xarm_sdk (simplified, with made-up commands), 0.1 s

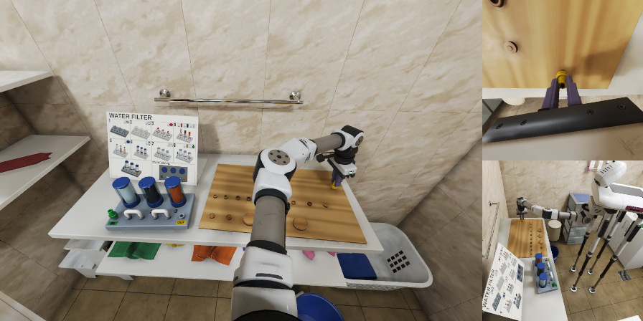R 901 -156 874, 5 -10 -99, 87 49 -1, 15. Base. Head 20 39. Camera 250 29 1432, 73 27 -63, 34 -94 0
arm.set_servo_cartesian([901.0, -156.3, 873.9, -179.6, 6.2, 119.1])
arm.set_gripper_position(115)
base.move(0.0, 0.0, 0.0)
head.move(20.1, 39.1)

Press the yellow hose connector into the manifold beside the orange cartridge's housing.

arm.set_servo_cartesian([897.1, -151.5, 893.3, -179.6, 6.2, 119.9])
arm.set_gripper_position(69)
